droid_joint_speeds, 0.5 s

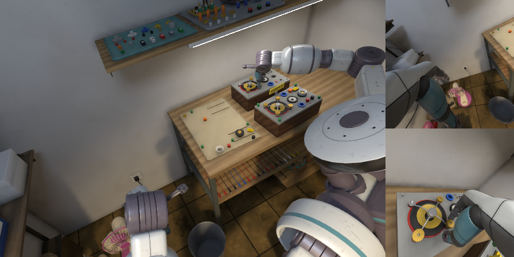R joints 148 68 -106 103 61 -96 96, 761 -515 141, 1 -1 -100, 45 -89 1, 17, tips 21 33 154, 23 87 155, 9 54 93. L joints 39 81 40 129 88 -99 33, 514 457 291, 0 0 -100, -100 0 0, 119, tips 21 14 152, 30 -130 154, 6 -130 154. Torso joints 270. Base. Camera 130 503 944, 59 -42 -69, -69 -71 -16

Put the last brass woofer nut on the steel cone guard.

[-0.03, -0.02, 0.02, -0.07, -0.01, 0.03, -0.04, 0.87, 0.000, 0.000, 0.000, 0.000, 0.000, 0.000, 0.000, 0.000, 0.000, 0.00, 0.00, 0.00, 0.00, 0.00, 0.00, 0.00, 0.00, 0.000, 0.000, 0.000, 0.000, 0.000, 0.000, 0.000, 0.000, 0.000, 0.000, 0.000, 0.000, 0.000]
